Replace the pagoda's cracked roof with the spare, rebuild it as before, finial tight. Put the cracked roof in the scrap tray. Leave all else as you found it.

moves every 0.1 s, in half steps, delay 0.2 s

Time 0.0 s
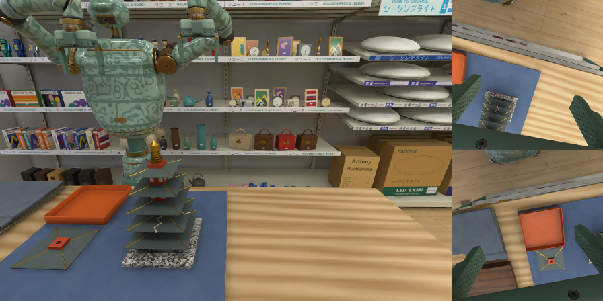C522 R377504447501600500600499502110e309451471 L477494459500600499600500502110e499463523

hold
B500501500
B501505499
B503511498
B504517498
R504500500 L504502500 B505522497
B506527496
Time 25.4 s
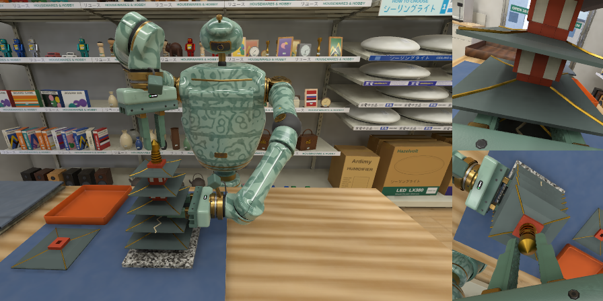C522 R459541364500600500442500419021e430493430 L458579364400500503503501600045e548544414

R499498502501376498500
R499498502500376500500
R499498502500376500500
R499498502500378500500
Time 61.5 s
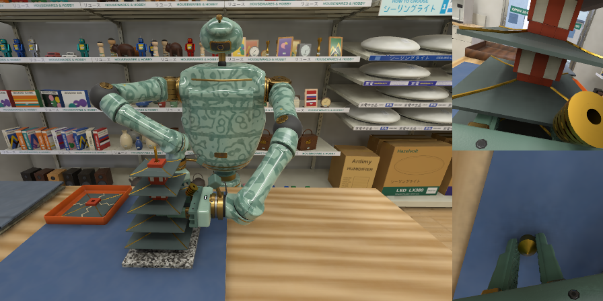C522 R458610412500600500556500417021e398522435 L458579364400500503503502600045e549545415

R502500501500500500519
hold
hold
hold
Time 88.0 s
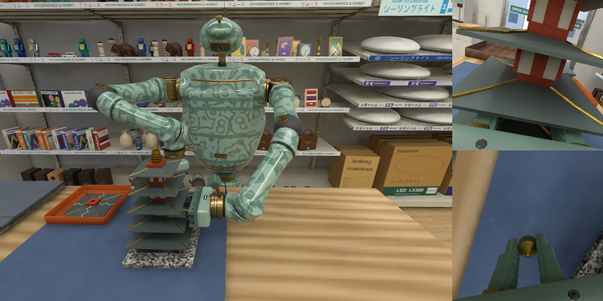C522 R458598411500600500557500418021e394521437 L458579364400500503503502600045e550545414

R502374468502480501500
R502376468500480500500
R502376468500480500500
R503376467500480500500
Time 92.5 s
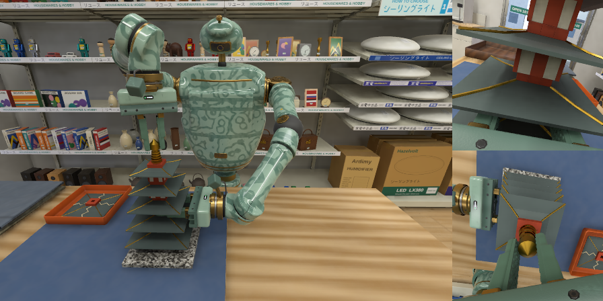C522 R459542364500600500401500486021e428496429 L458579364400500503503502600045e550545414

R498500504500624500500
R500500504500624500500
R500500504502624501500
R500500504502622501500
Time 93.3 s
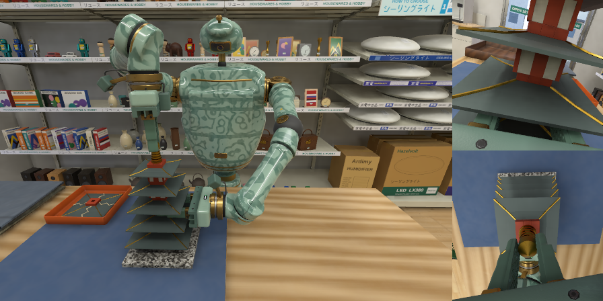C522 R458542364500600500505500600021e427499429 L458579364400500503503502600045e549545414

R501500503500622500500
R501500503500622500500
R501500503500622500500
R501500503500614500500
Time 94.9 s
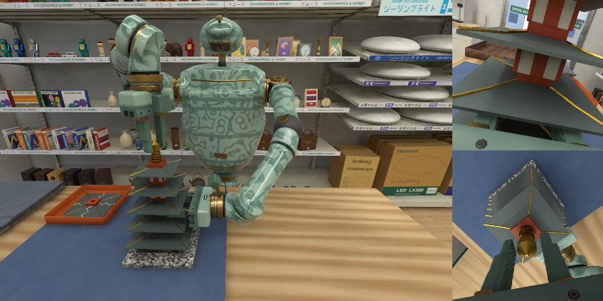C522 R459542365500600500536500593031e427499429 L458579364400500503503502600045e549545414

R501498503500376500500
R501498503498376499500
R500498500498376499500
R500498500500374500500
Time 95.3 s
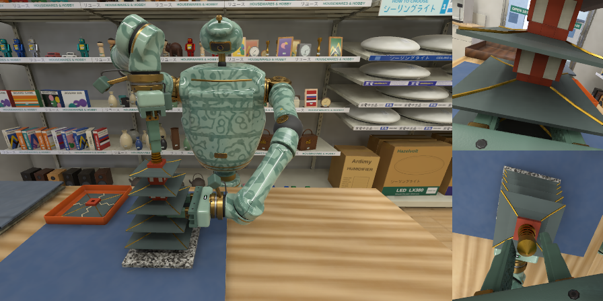C522 R459542365500600500440500580031e427497429 L458579364400500503503502600045e549545414

R500498500500376500500
R501498503500376500500
R499498502501376498500
R499498502501376498500
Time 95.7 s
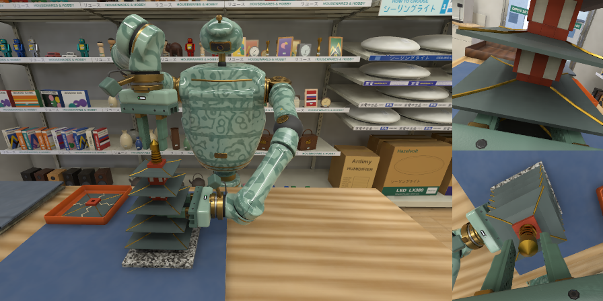C522 R459542364500600500401500514031e428497429 L458579364400500503503502600045e549545414

R500498500500376500500
R499498502498376499500
R499498502498376499500
R499498502500374500500
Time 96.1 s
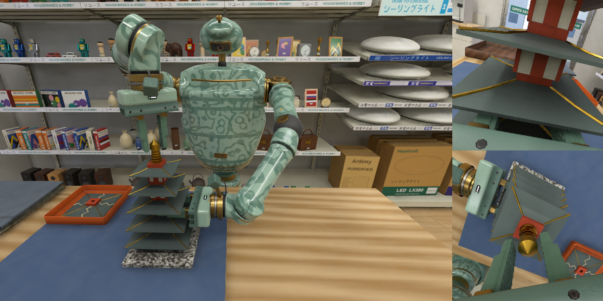C522 R459542364500600500435500424031e428495430 L458579364400500503503502600045e549545414

R502498501500376500500
R502498501500376500500
R499498502501376498500
R499498502501392498484
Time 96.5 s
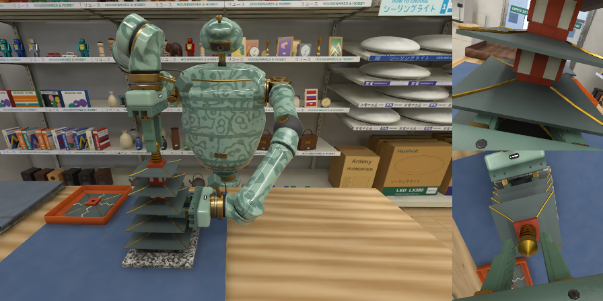C522 R459542364500600499519499402031e428495430 L458579364400500503503502600045e549545414

R501498503500474500500
R501498503499566502500
R501500503500614500500
R501500503500626500500
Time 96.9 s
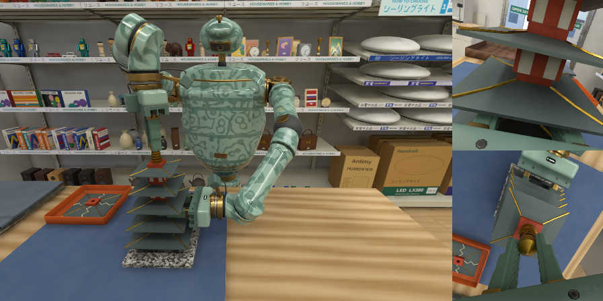C522 R459542364500600500549499413021e429494430 L458579364400500503503502600045e549545414

R501500503500626500492
R501500503502624501500e498510499
R501500503500624500500
R501500503500626500500
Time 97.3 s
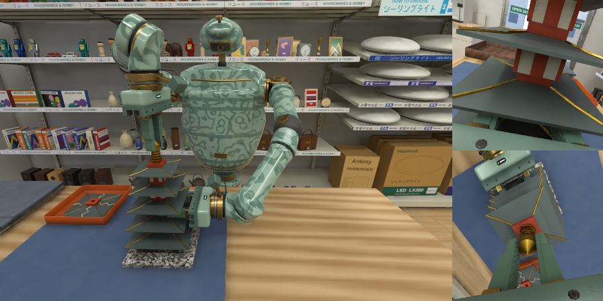C522 R459542364500600500454500411021e428495430 L458579364400500503503502600045e550545414

R501500503500624500500
R501500503500622500500
R501500503500622500500
R501500503500624500500
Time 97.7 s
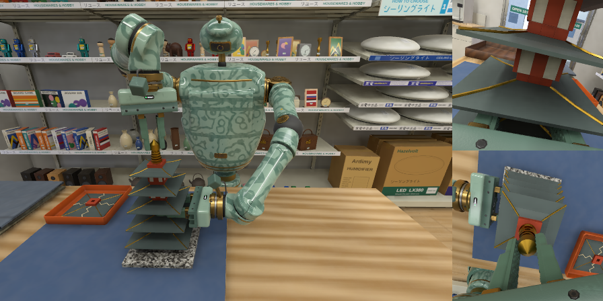C522 R459542364500600500405500470021e428496429 L458579364400500503503502600045e550545414

R501500503500624500500
R501500503500624500500
R501498503502624501500
R501498503502624501500
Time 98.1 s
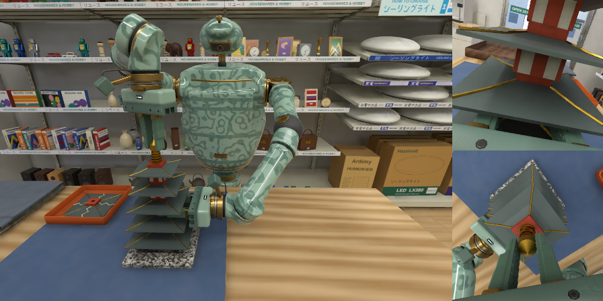C522 R459542364500600499417501555021e427497429 L458579364400500503503502600045e550545414

R501498503500624500500
R501498503500624500500
R501498503500624500500
R501498503500626500500e498514495 Le499500502
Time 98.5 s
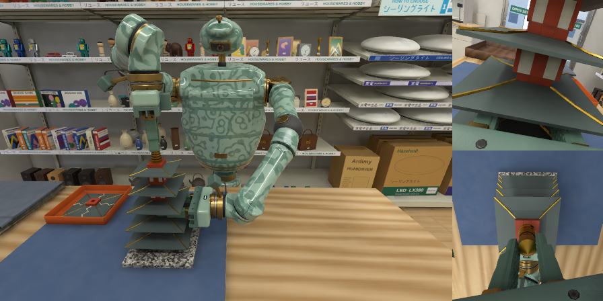C522 R459542364500600500502500600021e427498429 L458579364400500503503502600045e550545414

R501498503500626500500
R501498503500624500500
R501498503500624500500
R501498503500616500500
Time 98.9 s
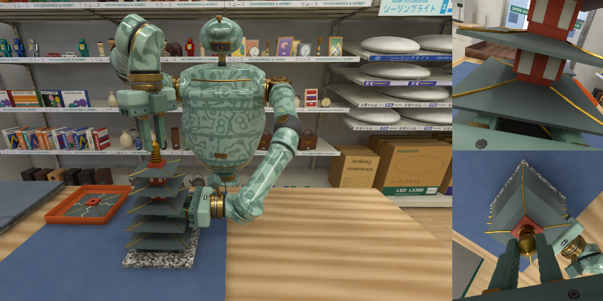C522 R459542364500600500572500569021e427500428 L458579364400500503503502600045e550545414

R501498503500576500500
hold
hold
R501498503500500500500
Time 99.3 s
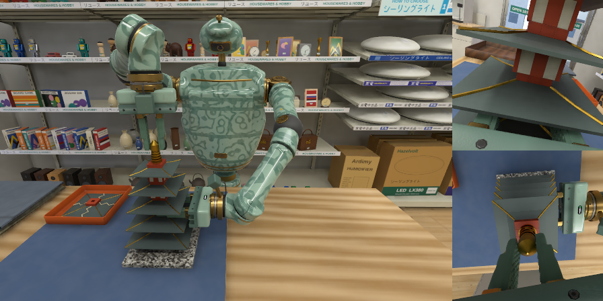C522 R459542364500600500600500510021e427501428 L458579364400500503503502600045e549545414

hold
R501498503500492500510
R501498503500450500500
R501498503500404500500
R499498502500382500500
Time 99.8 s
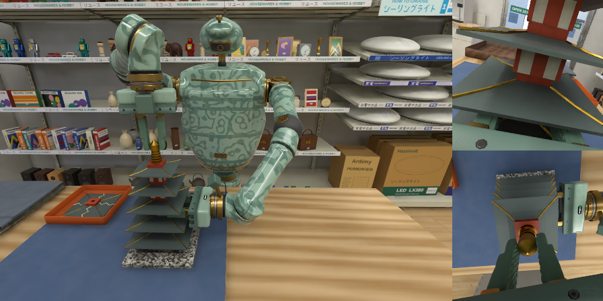C522 R459542364500600500599500515031e427501428 L458579364400500503503502600045e549545414

R499498502500376500500
R499500502500374500500
R500500500500376500500
R500498500500376500500
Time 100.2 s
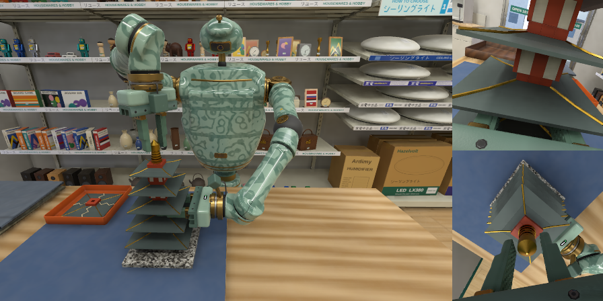C522 R459542365500600500544500590031e427499428 L458579364400500503503502600045e549545414

R501498503500376500500
R501498503498376499500
R499498502498376499500
R499498502500374500500
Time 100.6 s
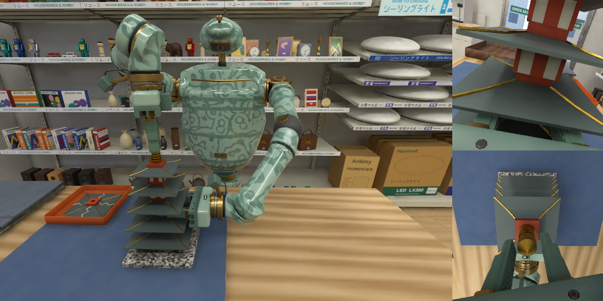C522 R459542365500600500469500595031e428498429 L458579364400500503503502600045e549545414

R500498500500376500500
R502498501500376500500
R501498503500374500500
R499498502500374500500
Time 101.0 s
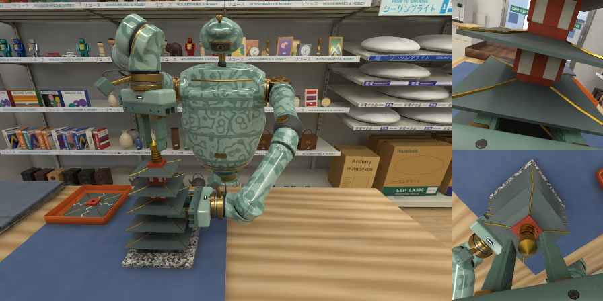C522 R459542364500600500403500525031e428496429 L458579364400500503503502600045e549545414

R499498502501376498500
R500498500501376498500
R502498501500376500500
R499498502498376499500
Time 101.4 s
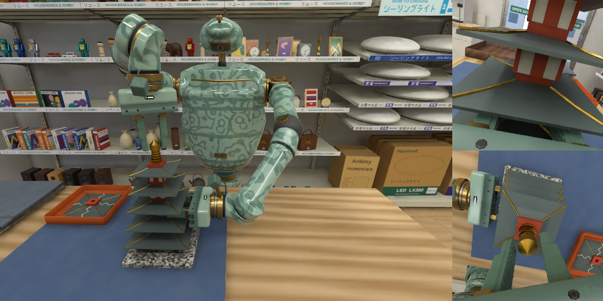C522 R459542365500600500414500448031e428496429 L458579364400500503503502600045e549545414

R499498502500376500500
R499498502501374498500
R502498501500376500500
R499498502500376500500
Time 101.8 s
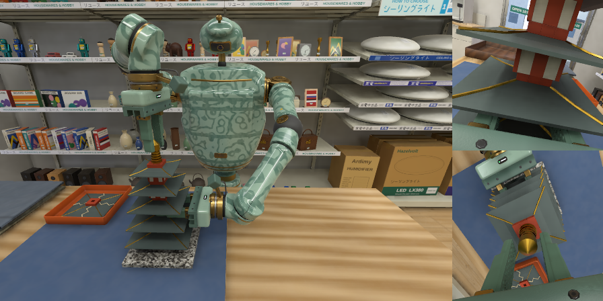C522 R459542364500600500487500401031e428495430 L458579364400500503503502600045e549545414

R501498503500394500484
R501500503500474500500
R499500502500566500500
R499500502500614500500
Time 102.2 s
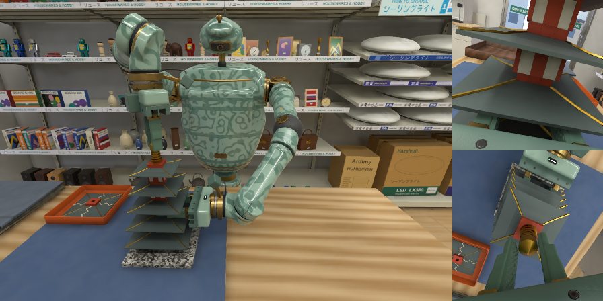C522 R459542364500600500560500420021e429494430 L458579364400500503503502600045e549545414

R499500502500626500500
R499500502500628500492
R499500502500626500500
R499500502500624500500
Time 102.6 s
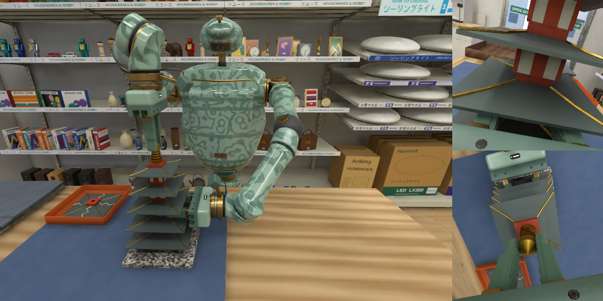C522 R459542364500600500476500403021e429495430 L458579364400500503503502600045e549545414

R499500502500622500500e495510496
R501500503500624500500
R500500504500624500500
R500500504500624500500
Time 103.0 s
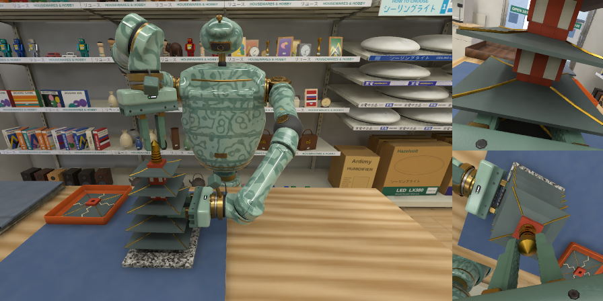C522 R459542364500600500409500458021e428496429 L458579364400500503503502600045e549545415

R500500504502624501500
R500500504502624501500
R501500503502624501500
R501500503500626500500
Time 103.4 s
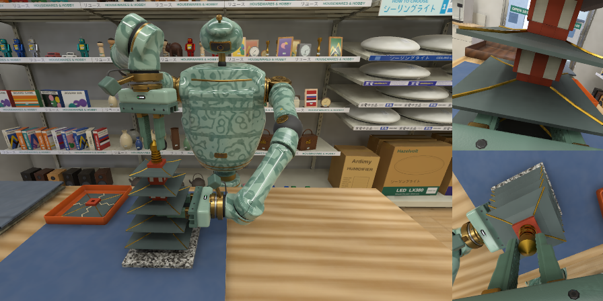C522 R459542364500600500406500534021e428497429 L458579364400500503503502600045e549545415

R501500503500624500500
R501500503500624500500
R501500503502624501500
R501500503502624501500
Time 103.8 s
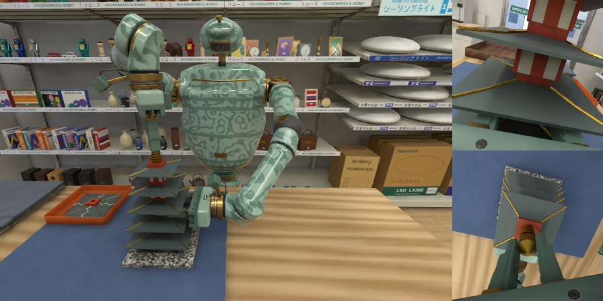C522 R459542364500600499468501595021e427498429 L458579364400500503503502600045e549545415

R501500503500624500500
R501500503500624500500
R502500501500626500500
R502500501500624500500
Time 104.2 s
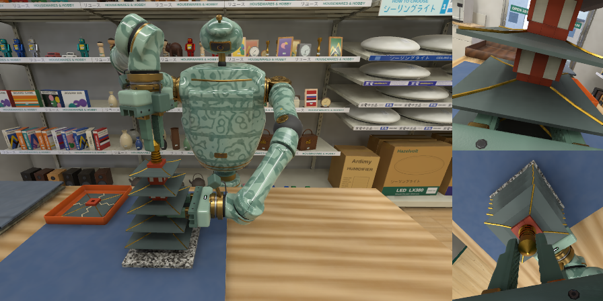C522 R459542364500600500554500584021e427498429 L458579364400500503503502600045e549545415

R502500501500614500500
R502500501500574500500
R502500501500530500500
hold
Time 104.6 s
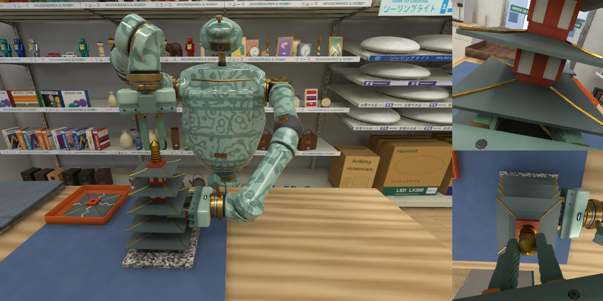C522 R459542365500600500599500517021e427500428 L458579364400500503503502600045e549545414

hold
R502500501500450500510
R502500501500400500500
R502500501500376500500
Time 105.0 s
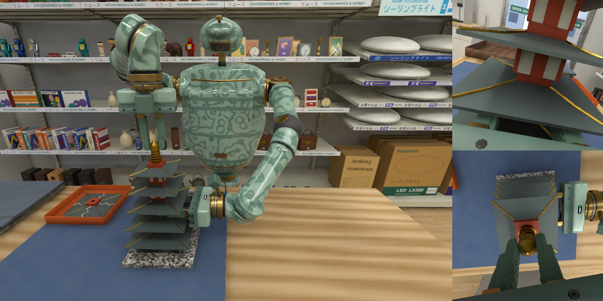C522 R459542365500600500597500522021e427500428 L458579364400500503503502600045e549545415

R502500501500374500500
R502500501500372500500e497498501
R502498501500374500500
R499498502500374500500
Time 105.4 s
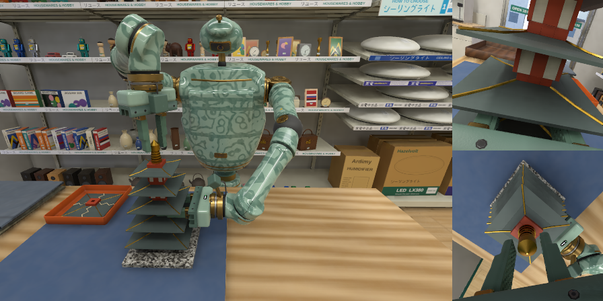C522 R459542364500600500544500590031e427499429 L458579364400500503503502600045e549545414

R499498502499374497500
R499500502501376498500
R499498502500376500500
R502498501498374499500
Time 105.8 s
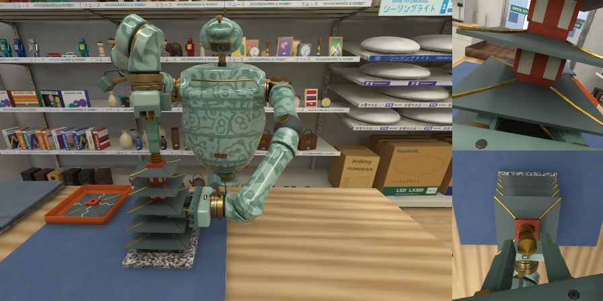C522 R459542365501600500468500595031e427498429 L458579364400500503503502600045e550545414

R502498501498376499500
R499498502500376500500
R499498502500376500500
R499498502500374500500
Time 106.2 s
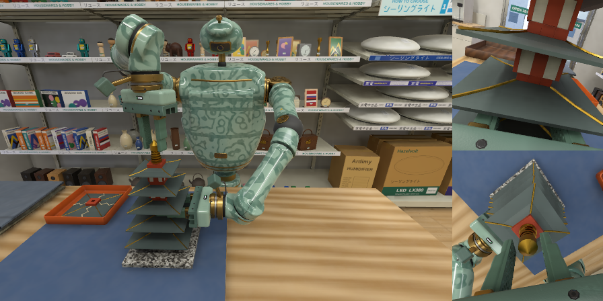C522 R459542364500600500406500534031e428497429 L458579364400500503503502600045e550545414

R499500502500376500500
R502498501500376500500
R502498501501376498500
R499498502501376498500
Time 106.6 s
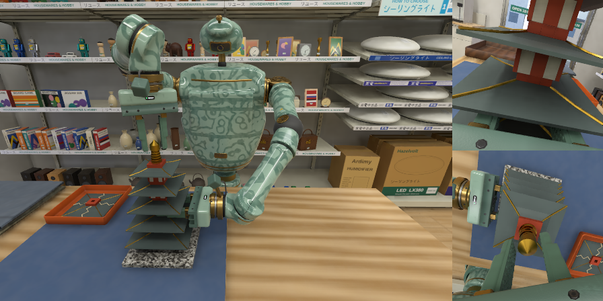C522 R459542365500600500415500448031e428496429 L458579364400500503503502600045e550545414

R499498502499374497500
R499498502498376499500
R499498502500376500500
R501500503500376500500
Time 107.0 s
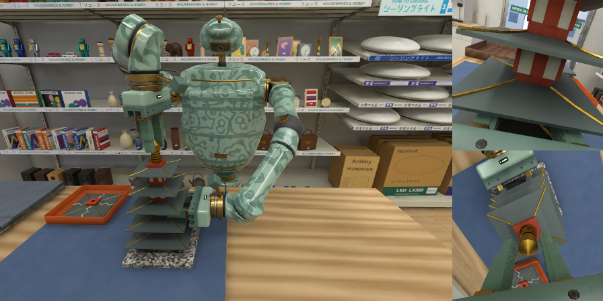C522 R459542364501600500488500401031e428495430 L458579364400500503503502600045e550545414

R502500501500392500469
R499498502500474500500
R499498502500566500500
R499498502500616500500
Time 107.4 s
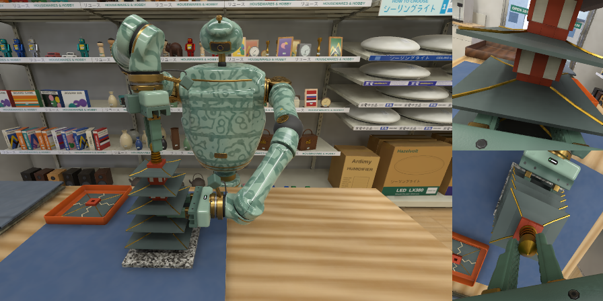C522 R459542364500600500558500418021e428494430 L458579364400500503503502600045e550545414

R499498502500624500500
R499498502500626500500
R499498502500626500500
R499498502500626500500
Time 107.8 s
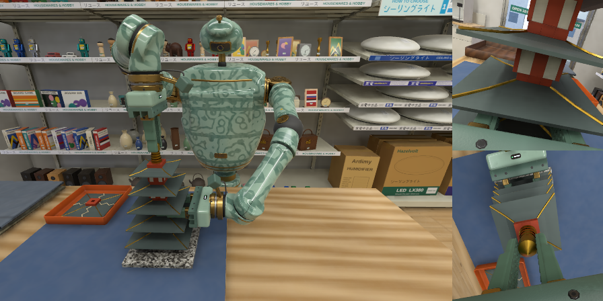C522 R459542364500600500488500401021e428495430 L458579364400500503503502600045e550545414

R498498504502624501500e496510498
R500498504502624501500
R500498504500624500500
R500498504500624500500
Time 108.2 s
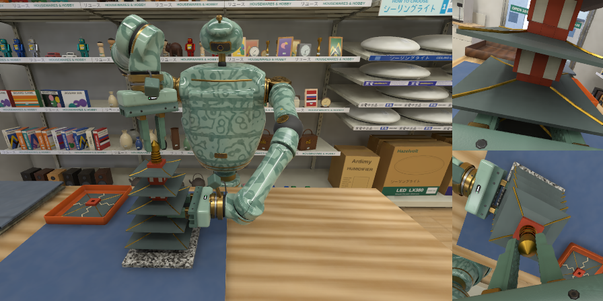C522 R459542364500600500415500447021e428496429 L458580364400500503503502600045e550545414

R500498504500626500500
R500498504502626501500
R500498504502624501500
R501498503502624501500
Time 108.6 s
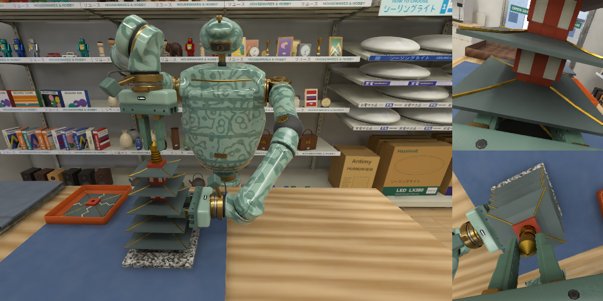C522 R459542364500600499410501544021e427497429 L458580364400500503503502600045e550545414

R501498503500624500500
R501498503500624500500
R501498503500626500500
R501498503500626500500
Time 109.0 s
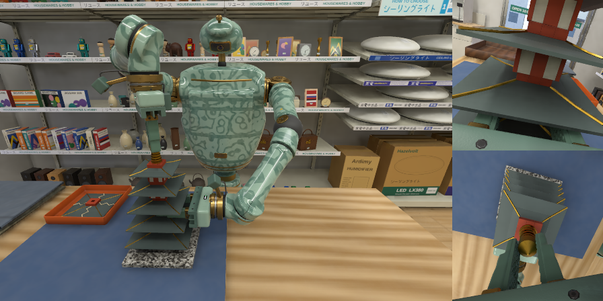C522 R459542364500600500476500597021e427498429 L458580364400500503503502600045e549545414

R501498503500626500500
R501498503500626500500
R502498501500626500500
R501498503500626500500
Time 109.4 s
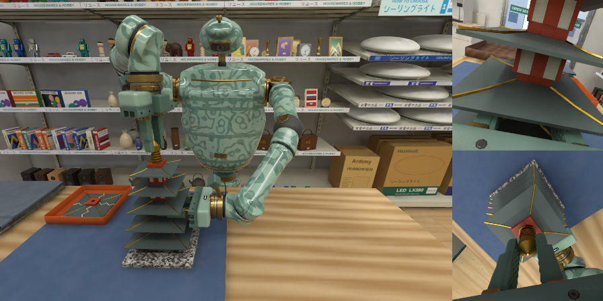C522 R459542364500600499561500579021e427499429 L458580364400500503503502600045e549545414

R501498503500618500500
R501498503501576498500
hold
R501498503500506500500
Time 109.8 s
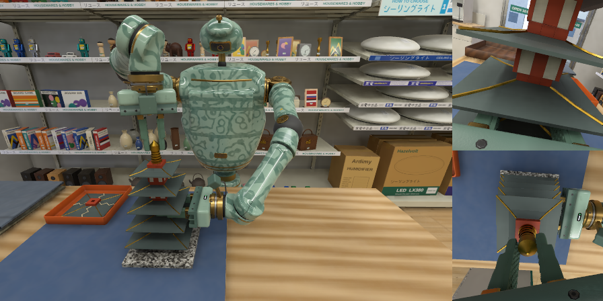C522 R459542364500600499598500519022e426500428 L458580364400500503503502600045e550545414

hold
R501498503500502500529 L500498500500500500527
hold
hold
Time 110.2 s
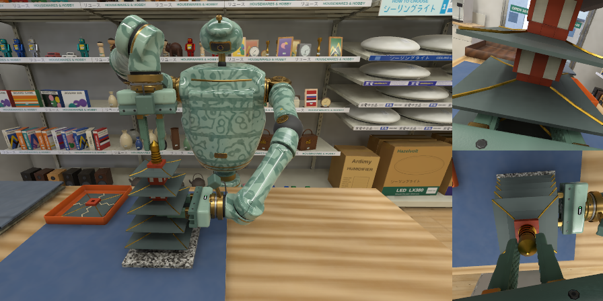C522 R459542364500600500599500513035e426500428 L458579364400500503503502600057e549545414

L501500503
R500498500
R499486502 L513498501
R501472503 L528498501
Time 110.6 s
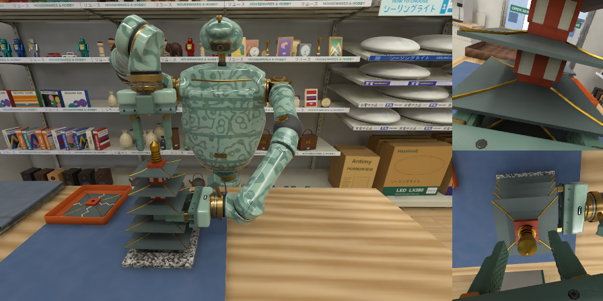C522 R459542364500600500599500512050e427500428 L458579364400500503503502600072e549545414

R500450506500498500500 L552498500
R499434513500492500500 L572498500
R496438535500478500500 L584498501
R490454559500464500500e438472519 L586500501
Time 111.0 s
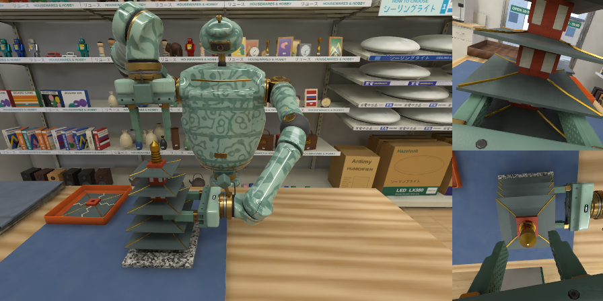C522 R459535365501600500599499514050e428497429 L466579364400500503503502600072e555544414

R485468576500454500500 L585500499
R485478576500452500500 L576498499
R489486563502462501500 L563498500
R494490541502474501500 L541498500
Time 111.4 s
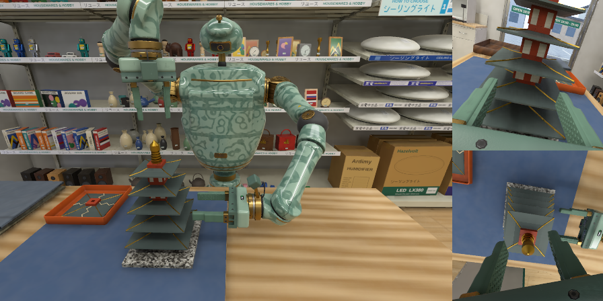C522 R456526379501600499590500543050e414490435 L485579363400500503503502600072e571541414

R498494521 L520500500
hold
hold
hold
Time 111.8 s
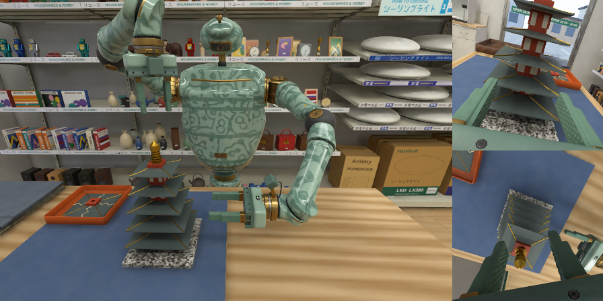C522 R456525384500600499585500553050e410489437 L491579363400500503503502600072e574540415

hold
R499500502
hold
hold
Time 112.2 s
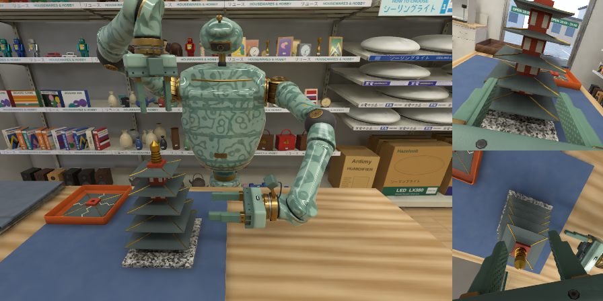C522 R456525384500600500585500553050e410489437 L491579363400500503503502600072e574540415

hold
hold
hold
hold
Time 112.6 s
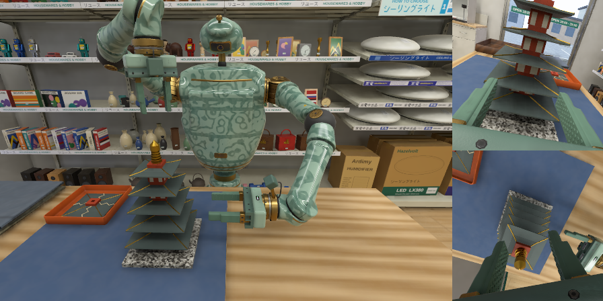C522 R456525384500600500585500553050e410489437 L491579363400500503503502600072e574540415

done
